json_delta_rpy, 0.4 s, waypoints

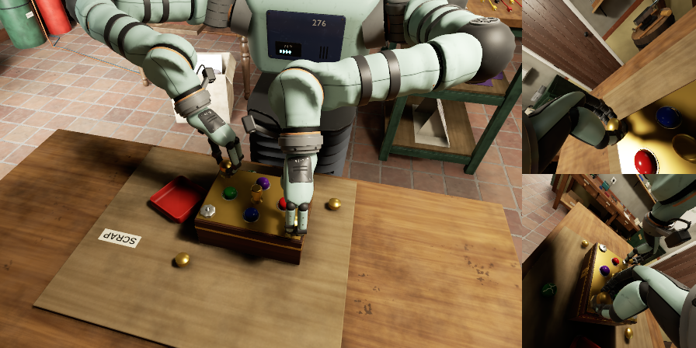R 505 -78 116, 0 -1 -100, 45 89 -1, 17, tips 13 25 104, 20 55 105, 5 55 105. L 605 73 116, 0 1 -100, -95 -31 0, 18, tips 14 -24 104, 20 -55 105, 5 -55 105. Base. Camera 946 119 558, -68 -20 -70, -26 97 -2

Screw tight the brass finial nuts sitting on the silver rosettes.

{"right": {"position": {"x": -0.1, "y": 1.3, "z": -0.7}, "rotation": {"roll": 0.3, "pitch": 0.0, "yaw": -50.3}, "grip": 0.03, "thumb": {"thumb_x": 2.5, "thumb_y": 14.6, "thumb_z": -5.1}, "index": {"index_x": -1.4, "index_y": -8.0, "index_z": -2.1}, "middle": {"middle_x": 0.0, "middle_y": -8.1, "middle_z": -3.1}}, "left": {"position": {"x": 0.4, "y": 0.9, "z": -0.5}, "rotation": {"roll": -0.6, "pitch": 0.3, "yaw": -50.6}, "grip": 0.03, "thumb": {"thumb_x": -0.2, "thumb_y": -13.6, "thumb_z": -4.0}, "index": {"index_x": -1.0, "index_y": 6.9, "index_z": -1.8}, "middle": {"middle_x": 0.0, "middle_y": 7.0, "middle_z": -2.1}}, "base": {"forward": 0.0, "left": 0.1, "turn_left": 0.0}}
